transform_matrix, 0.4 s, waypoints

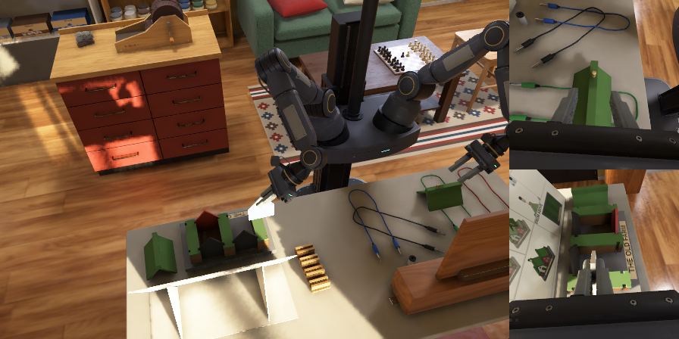R 437 -512 173, 2 -76 -65, -100 -2 0, 5. L 436 185 115, -1 -72 -69, -100 1 0, 46. Base. Camera 1259 -672 1148, -70 13 -70, 22 98 -4
right matrix: 0.014 -1.000 0.021 0.437 -0.652 -0.025 -0.758 -0.512 0.758 -0.003 -0.652 0.173; gripper: 0.005
left matrix: -0.001 -1.000 -0.007 0.436 -0.692 0.005 -0.722 0.185 0.722 0.004 -0.692 0.115; gripper: 0.046
base: 0.000 0.000 0.000

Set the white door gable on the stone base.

right matrix: 0.006 -1.000 0.006 0.383 -0.655 -0.008 -0.756 -0.574 0.756 0.000 -0.655 0.156; gripper: 0.000
